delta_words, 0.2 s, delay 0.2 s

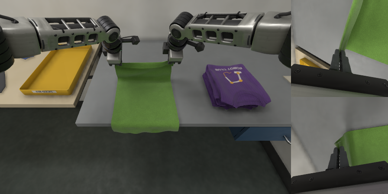R 111 365 536, 0 89 45, 0 45 -89, 4. L -118 375 539, 0 89 46, 0 46 -89, 4. Base. Head 0 49. Camera 1300, 0 75 66, 100 0 0

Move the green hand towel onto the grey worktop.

R down 19 near 38 tipnear 9 close 4 L down 17 near 35 tipnear 9 close 4 E499499
